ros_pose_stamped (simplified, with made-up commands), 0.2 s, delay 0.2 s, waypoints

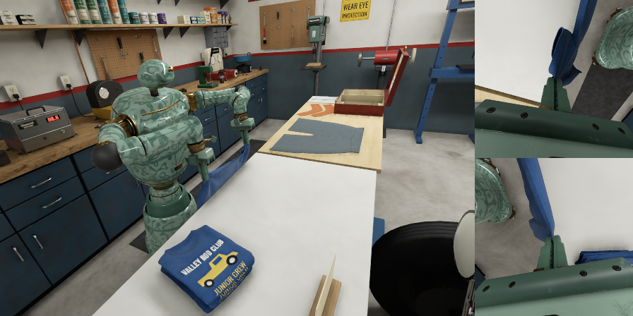R 491 -192 141, 12 0 -99, 99 1 12, 3. L 498 163 146, 13 -1 -99, -99 0 -13, 3. Base. Camera 1033 -832 631, -46 77 -45, 88 48 -8
right_pose: {position: {x: 0.4910, y: -0.1918, z: 0.1407}, orientation: {x: 0.704, y: 0.708, z: 0.042, w: 0.044}}
right_gripper: {position: 0.0028}
left_pose: {position: {x: 0.4975, y: 0.1632, z: 0.1465}, orientation: {x: -0.706, y: 0.705, z: -0.049, w: 0.044}}
left_gripper: {position: 0.0028}
base: {forward: 0.0000, left: 0.0000, turn_left: 0.000}

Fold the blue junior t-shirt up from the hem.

right_pose: {position: {x: 0.5117, y: -0.1933, z: 0.1293}, orientation: {x: 0.703, y: 0.706, z: 0.060, w: 0.058}}
right_gripper: {position: 0.0002}
left_pose: {position: {x: 0.5211, y: 0.1618, z: 0.1365}, orientation: {x: -0.705, y: 0.704, z: -0.063, w: 0.058}}
left_gripper: {position: 0.0001}
base: {forward: -0.0002, left: -0.0001, turn_left: 0.000}
